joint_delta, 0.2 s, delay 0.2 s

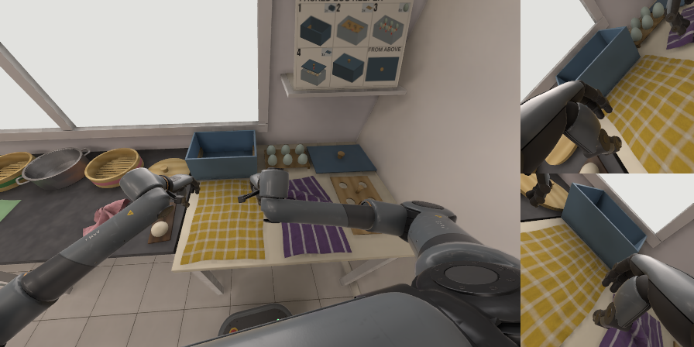R joints 32 50 -60 126 16 -79 72, 497 -86 919, -1 0 -100, 100 7 -1, 43, tips 17 17 123, 26 77 124, 6 76 124, -13 40 66. L joints 21 55 -39 120 37 -61 33, 542 161 920, 0 0 -100, -91 42 0, 43, tips 17 -17 123, 26 -77 124, 6 -76 124, -13 -40 67. Torso joints 704. Base. Camera 127 -16 1458, 66 -14 -74, -20 -98 0

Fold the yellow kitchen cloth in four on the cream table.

R471466463420439566509501t500500500i500500500m500500500r500500499 L470468468439449562487501t500500500i500500500m500500500r500500500 B500500500
